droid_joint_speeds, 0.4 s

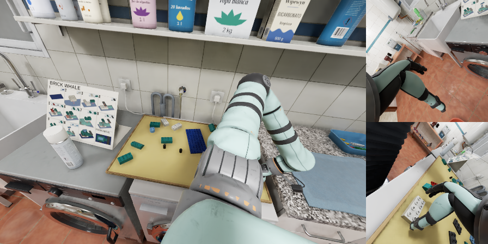R joints 7 106 -143 113 42 98 -50, -97 -474 904, 0 0 -100, 98 22 0, 76, tips 13 -5 104, 20 84 105, 5 83 105. L joints 76 54 -53 106 90 -105 96, 541 148 1094, 0 0 -100, -100 0 0, 81, tips 13 10 103, 18 -89 104, 3 -90 105. Torso joints 290. Base. Head -66 36. Camera 68 -81 1432, 28 -74 -61, -91 -41 7

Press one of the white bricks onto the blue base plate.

[-0.19, -0.20, 0.22, -0.07, 0.15, 0.02, -0.07, 0.06, 0.000, 0.000, 0.000, 0.000, 0.000, 0.000, 0.000, 0.000, 0.000, -0.01, 0.00, 0.00, 0.00, 0.00, 0.01, -0.01, 0.00, 0.000, 0.000, 0.000, 0.000, 0.000, 0.000, 0.000, 0.000, 0.000, 0.001, 0.000, 0.000, 0.000, 0.00, 0.00]
